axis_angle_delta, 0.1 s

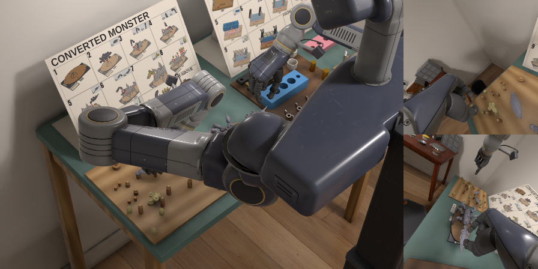R 423 -194 127, -6 3 -100, 20 98 2, 8, tips 15 30 124, 15 63 126, 7 43 74, -10 40 66, -21 39 59. L 411 187 147, 1 6 -100, -17 -98 -6, 10, tips 15 -29 125, 15 -65 125, 7 -44 74, -9 -40 66, -21 -39 60. Base. Camera -402 787 1345, 50 -46 -73, -66 -75 1

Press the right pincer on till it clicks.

right position: 0.3 -2.2 0.0; rotation: -0.15 -0.16 -0.98 12.3; gripper: 0.8; thumb: 0.0 0.0 0.0; index: 0.0 -0.1 0.0; middle: 0.0 0.0 0.0; ring: 0.0 0.0 0.0; little: 0.0 0.0 -0.1
left position: -0.1 -0.1 -5.0; rotation: 0.00 0.04 1.00 3.6; thumb: 0.0 0.0 0.0; index: 0.0 0.1 0.0; middle: 0.0 0.0 0.0; ring: 0.0 0.0 -0.1; little: 0.0 0.0 0.0
